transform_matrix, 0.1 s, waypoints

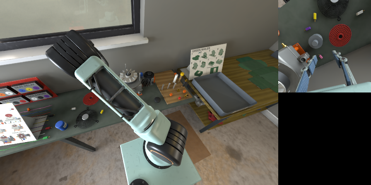R 607 238 946, 16 -5 -99, 27 96 -1, 64. Base. Camera -10 111 1539, 57 -20 -79, -33 -94 0
matrix: -0.950 0.266 0.162 0.607 0.261 0.964 -0.054 0.238 -0.171 -0.009 -0.985 0.946; gripper: 0.064
base: 0.000 0.000 0.000

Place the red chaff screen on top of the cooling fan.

matrix: -0.956 0.237 0.175 0.613 0.232 0.972 -0.045 0.305 -0.181 -0.002 -0.983 0.903
